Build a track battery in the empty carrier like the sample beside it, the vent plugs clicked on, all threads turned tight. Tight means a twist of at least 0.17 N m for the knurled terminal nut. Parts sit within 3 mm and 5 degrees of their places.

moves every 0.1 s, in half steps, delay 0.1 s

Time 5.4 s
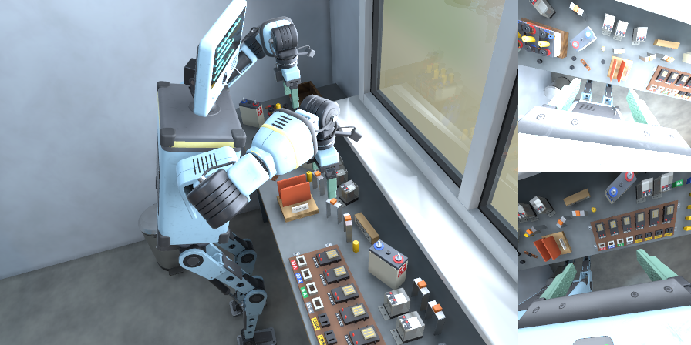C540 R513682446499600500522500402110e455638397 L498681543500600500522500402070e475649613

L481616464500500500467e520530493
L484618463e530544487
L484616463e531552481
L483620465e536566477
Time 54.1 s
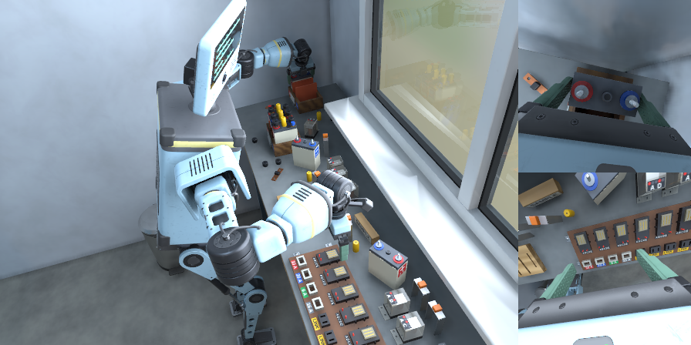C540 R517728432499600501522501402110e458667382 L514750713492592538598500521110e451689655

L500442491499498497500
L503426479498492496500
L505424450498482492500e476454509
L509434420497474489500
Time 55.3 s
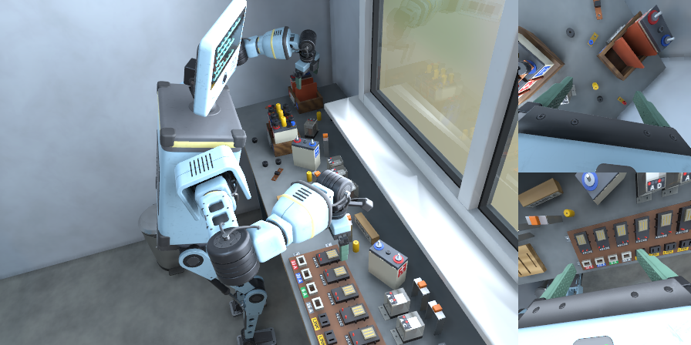C540 R517728432499600501522501402110e458667382 L520723654495596527564483574110e447674656

L517492365493460489500
L517494365493460489500
L516496367493460489500
L516496367493460489500
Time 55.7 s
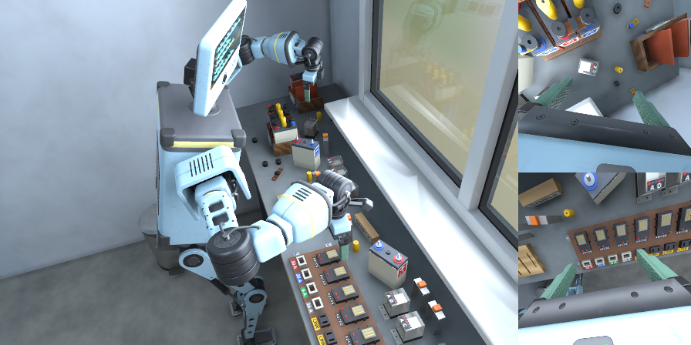C540 R517728432499600501522501402110e458667382 L523722624496598521538482591110e457672649

L516496367493460492500
L516498367493460492500e556488447
L515500368493460492500e554484441
L516500367493460492500
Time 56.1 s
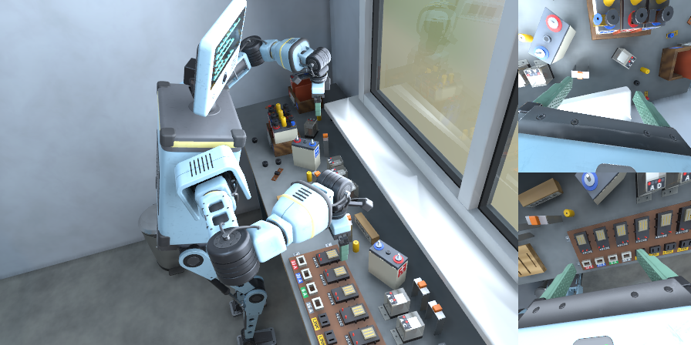C540 R517728432499600501522501402110e458667382 L526721595497599515509485599110e469670638

L516502367492458493500
L514502366492458493500
L515502368492460493500
L515504368492460493500
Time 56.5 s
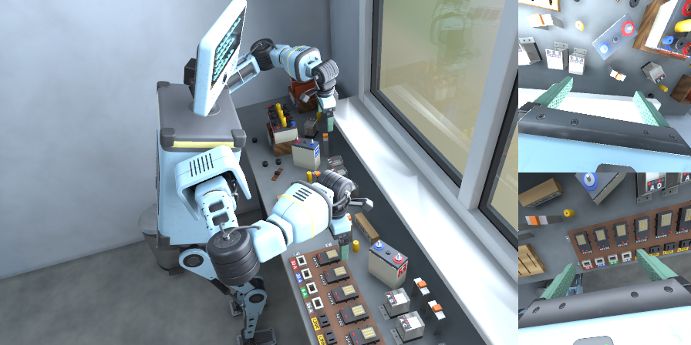C540 R517728432499600501522501402110e458667382 L528721570498599510481490598110e478669625

L515508368491460495500
L517510369491460495500
L517516374493460496500e528504403
L512520385493464496500e522508409
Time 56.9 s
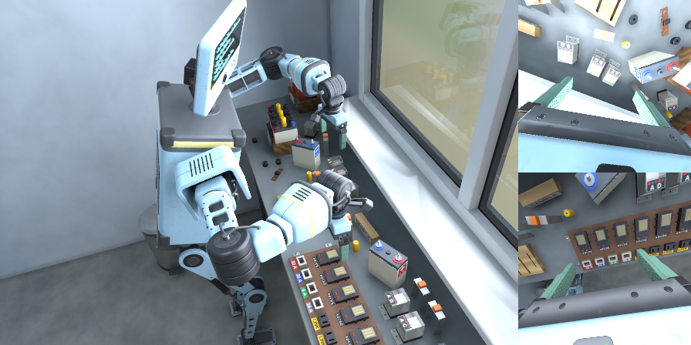C540 R517728432499600501522501402110e458667382 L532723541499600504453496588110e487670605

L509520415495474497500e513510433
L506516448495482497500e508508458
L503508479
hold
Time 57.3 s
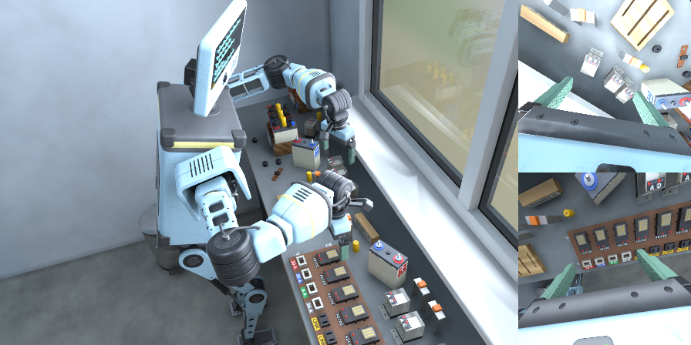C540 R517728431499600501522501402110e458667382 L533727525500600500437500578110e490672589

hold
hold
hold
B500498500
B500495500
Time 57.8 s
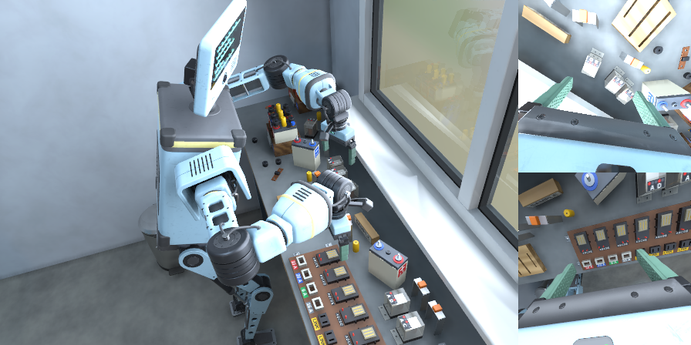C540 R517728431499600501522501402110e458667382 L533727525501600500437500578110e490672589

L501500498 B500492500
B500489500
B500485500
B500482500
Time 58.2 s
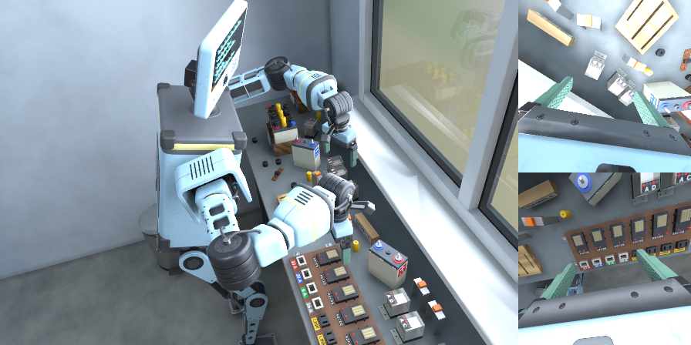C540 R518728428499600501522501402110e459667379 L534727521501600500437500578110e491672586

B500479500
B500476500
B500473500
B500471500
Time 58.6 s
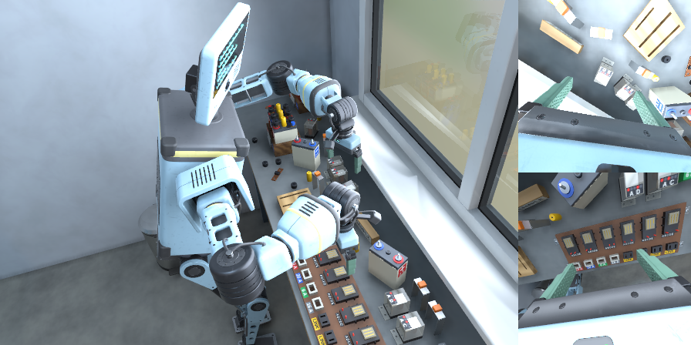C540 R520728419499600501522501402110e461667370 L536727512501600500437500578110e493672578

B500469500
B500467500
B500465501
B500464501
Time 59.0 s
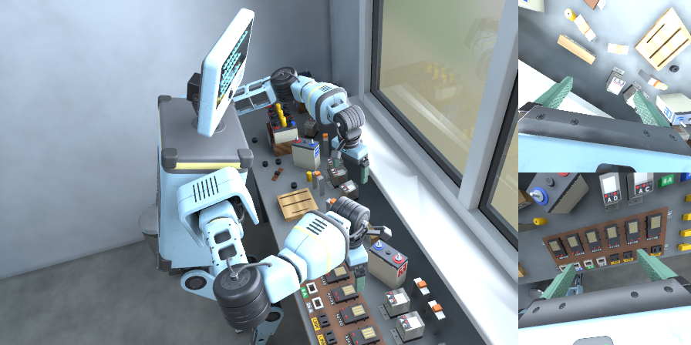C540 R524728403499600501522501402110e464667354 L540727497501600500437500578110e497672561

B500463500
B500462500
B500461500
B500461500
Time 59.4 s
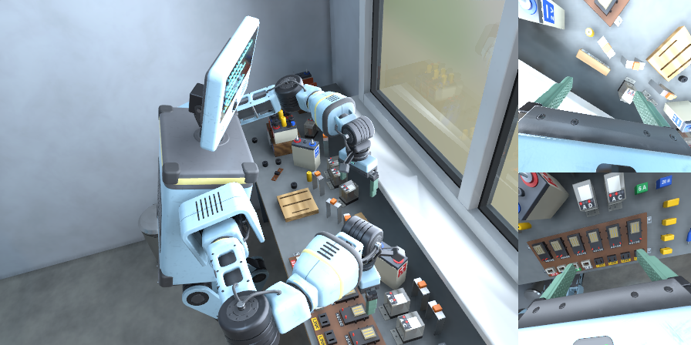C540 R528728387499600501522501403110e468667338 L543727480501600500437500578110e500672545

B500461500
B500461500
B500461500
B500462500
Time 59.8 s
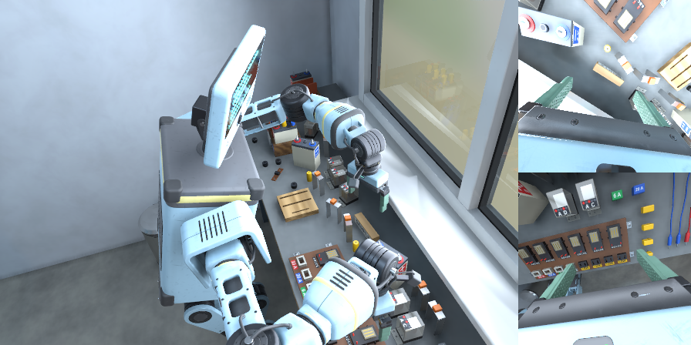C540 R531728371499600501522501402110e472667321 L547727464501600500437500578110e504672528

B500464500
B500465500
B500467500
B500469500
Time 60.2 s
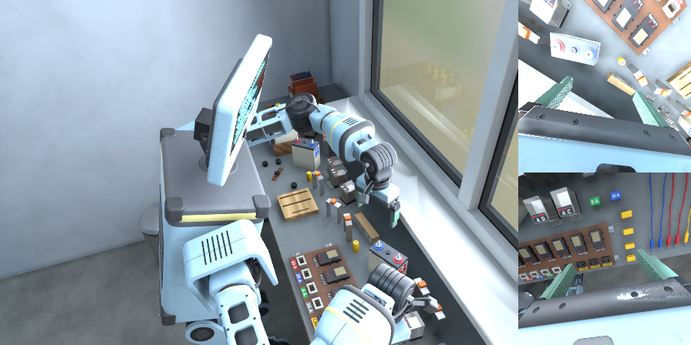C540 R534728357499600501522501402110e475667310 L550727451501600500437500578110e507672517

B500471500
B500473500
B501476500
B501479500
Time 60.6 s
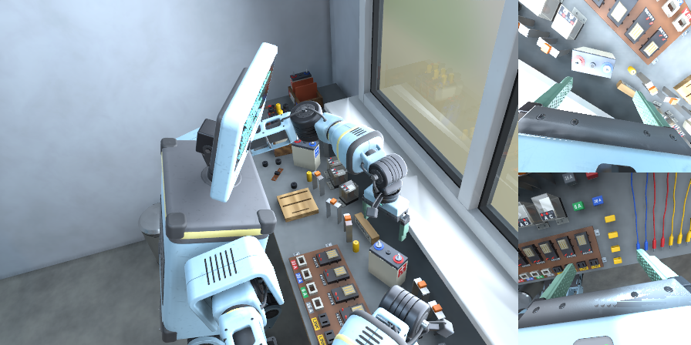C540 R537728344499600501522501403110e478667295 L553727437501600500437500578110e510672502

B500482500
B500485500
B500488500
B500491500
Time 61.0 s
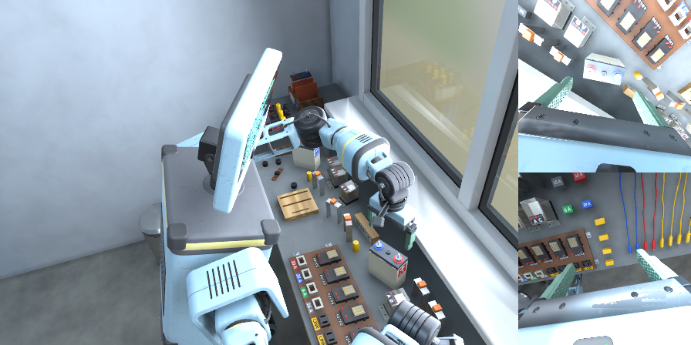C540 R539728337499600501522501403110e480667288 L555727431501600500437500578110e512672495

B500495500
hold
hold
hold
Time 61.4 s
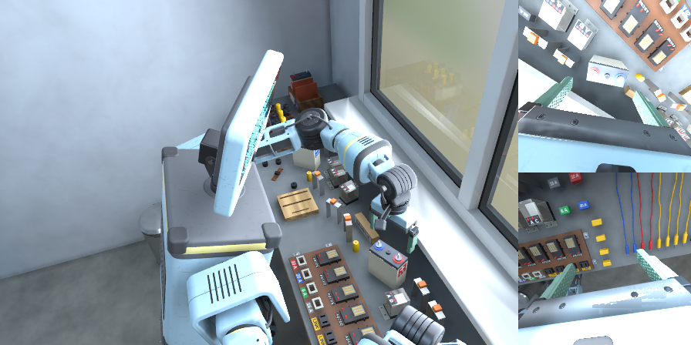C540 R539728336499600501522501402110e480667287 L555727429500600500437500578110e512672494

hold
hold
L499520502
L497540505
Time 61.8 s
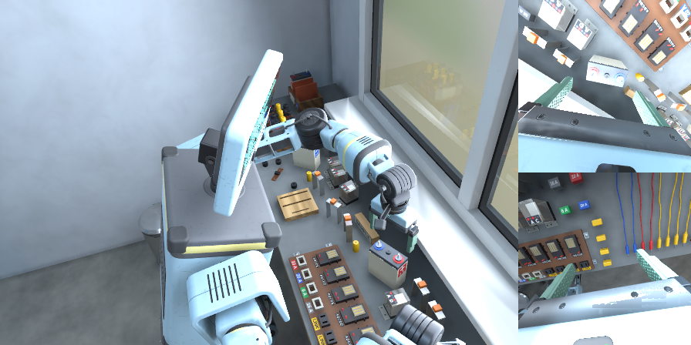C540 R539728336499600501522501402110e480667287 L555729430501600500437500578110e512672494

L497548505
L498542503500498500500
L498526503
L499510502
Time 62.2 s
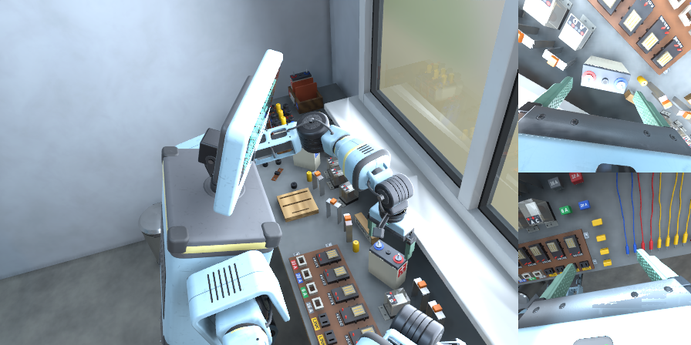C540 R539728336499600501522501402110e480667287 L555737431500600500437500577110e513677496

hold
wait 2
L498502499499500502500
L498508499
L500520500
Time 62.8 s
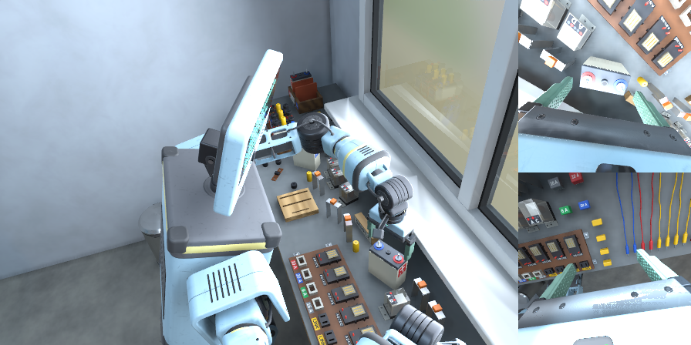C540 R539728336499600501522501402110e480667287 L554738431500600500437500577110e513677496

L500530500
L500540500
L501542498
L498544499
